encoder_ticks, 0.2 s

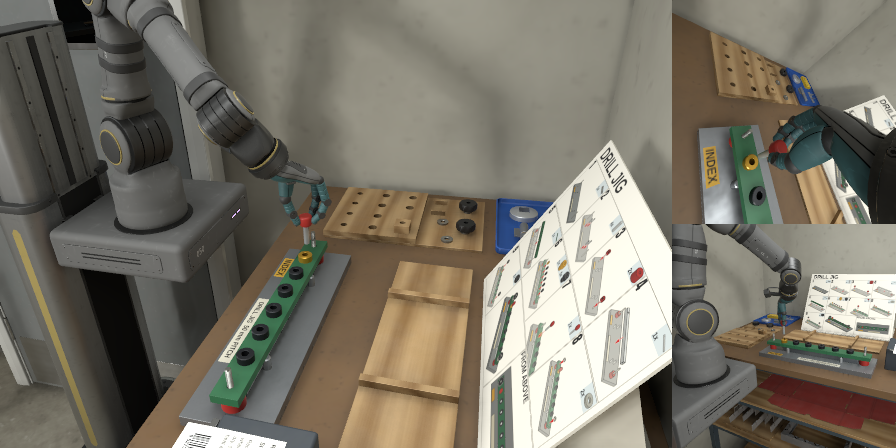R joints 23 0 -6 128 49 48 -100, 398 -69 130, 0 1 -100, 78 62 1, 14, tips 12 26 104, 21 52 105, 5 53 105. Torso joints 520. Base. Camera 666 -793 534, -25 84 -48, 96 26 -4
2313,2050,1983,3503,2610,2592,906,14,12,26,104,21,52,105,5,53,105,520,0,0,2048

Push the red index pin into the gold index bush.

2313,2058,1982,3514,2619,2574,892,0,15,44,99,19,45,102,5,46,102,520,0,0,2048
